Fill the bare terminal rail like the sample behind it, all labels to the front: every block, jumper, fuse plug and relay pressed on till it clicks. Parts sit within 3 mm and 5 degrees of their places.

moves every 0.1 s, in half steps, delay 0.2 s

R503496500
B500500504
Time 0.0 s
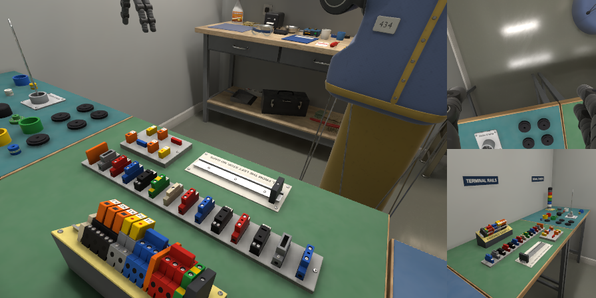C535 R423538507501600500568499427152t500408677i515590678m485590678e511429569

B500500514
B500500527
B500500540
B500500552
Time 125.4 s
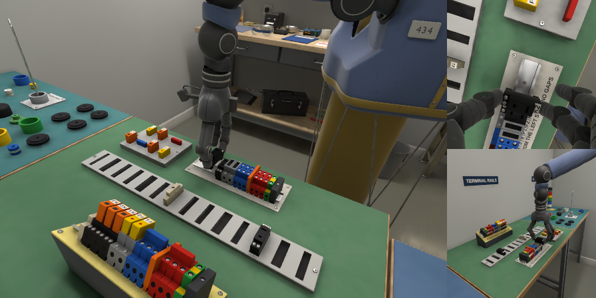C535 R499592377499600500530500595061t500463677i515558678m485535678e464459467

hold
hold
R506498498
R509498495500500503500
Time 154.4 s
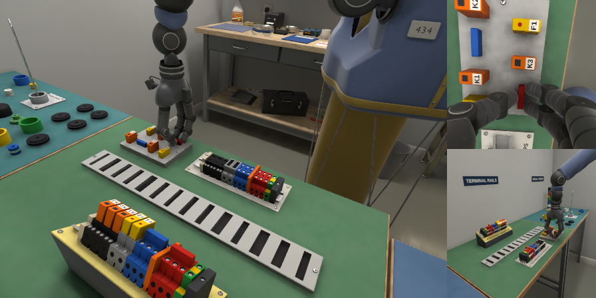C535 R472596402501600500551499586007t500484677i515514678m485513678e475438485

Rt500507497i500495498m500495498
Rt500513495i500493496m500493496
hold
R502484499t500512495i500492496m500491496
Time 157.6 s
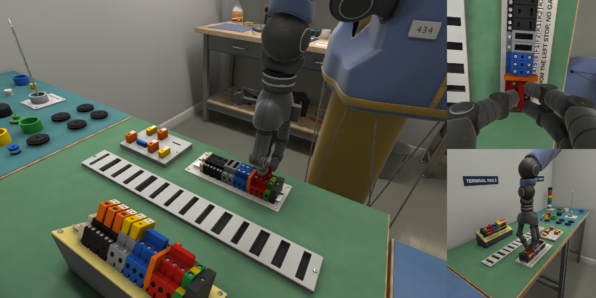C535 R528585359503600502552497585004t500485676i515512678m485512678e482428429

R503504500
R501504502
R501502502
R503502500
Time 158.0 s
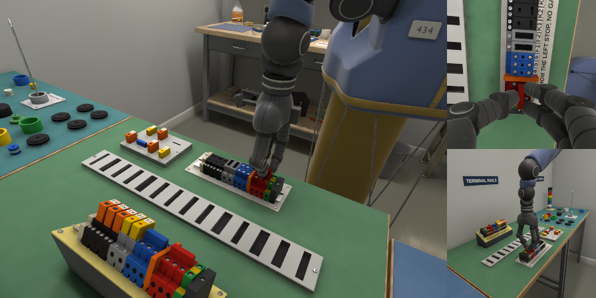C535 R528586359503600502552497585004t500485676i515512678m485512678e482429428

hold
hold
hold
R503496503t500507497i500495498m500494497
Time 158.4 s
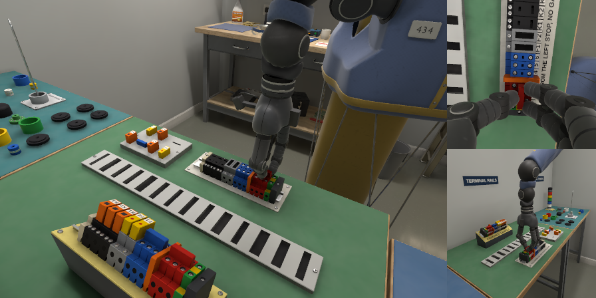C535 R528587359503600502552497585004t500485676i515512677m485512678e482429427

Rt500502500i500499500m500499500
Rt500499500i500501500m500501500
Rt500498500i500502500m500502500
Rt500497500i500503500m500503500
Rt500495500i500506500m500507500
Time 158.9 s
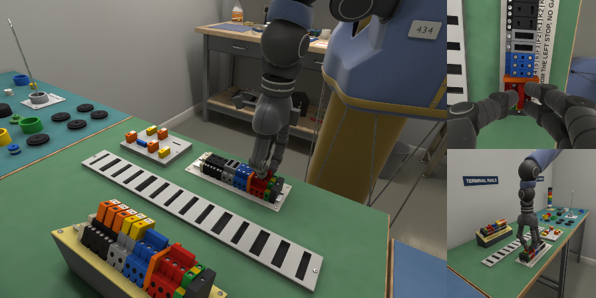C535 R528587359503600502552497585006t500484677i515513678m485513678e482429428

Rt500493500i500507500m500508500
Rt500495500i500506500
hold
hold
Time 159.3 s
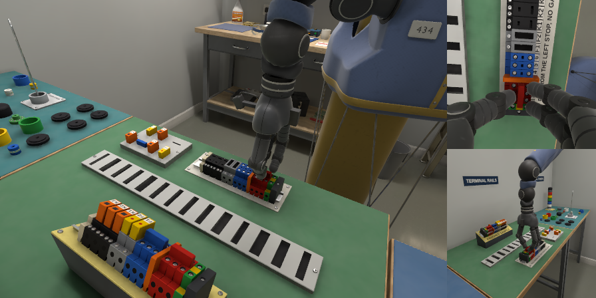C535 R528587359503600502552497585017t500479676i515518678m485519678e482429428

R503494500
R503488500498500501500
R503482503497500503500
R505478506495500504500
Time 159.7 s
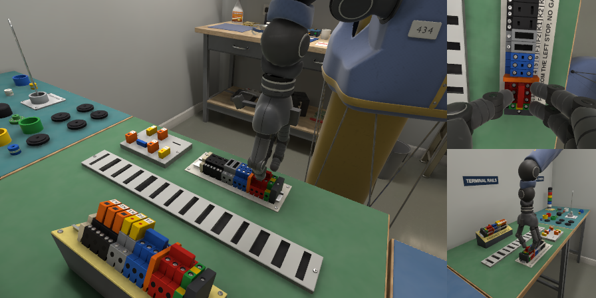C535 R528587359503600502552497585023t500477676i515522678m485522678e482429428

R509480511
R512484518500498503500
R515492522
R513500520500500500500
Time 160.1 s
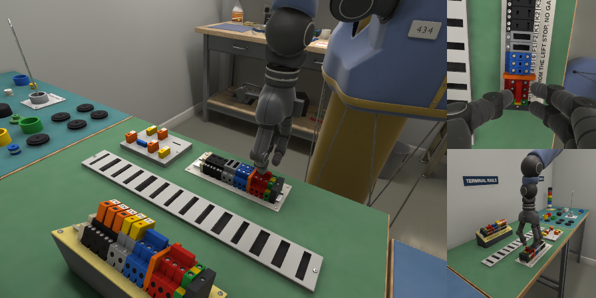C535 R529583361501600499552500585023t500477676i515522678m485522678e482427431

R510506515
R506510508
R505510503
R503510500
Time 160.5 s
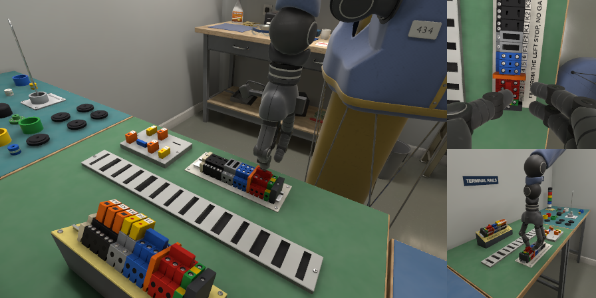C535 R531584364501600499552500586023t500477676i515522678m485522678e482427433

R503512503
R503514503t500499501
R503514503
R504514505t500498502
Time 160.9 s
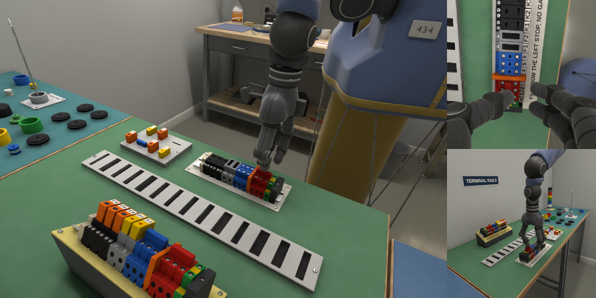C535 R531585364500600498552501586022t500478675i515522678m485522678e482428432

Rt500497502
Rt500496503
hold
R502504506t500489503i500507500m500506500
R499472508t500486503i500508500m500507500
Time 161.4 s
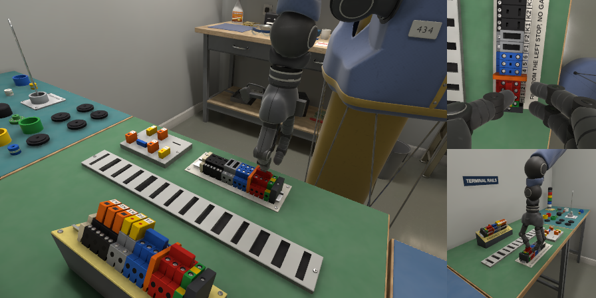C535 R531585364499600498552502586021t500479675i515522678m485522678e482428432

R488444514t500485502
R464434529502506499500t500495500
R440448543500510500500t500502499
R423472554500512500500m500501500e482520609
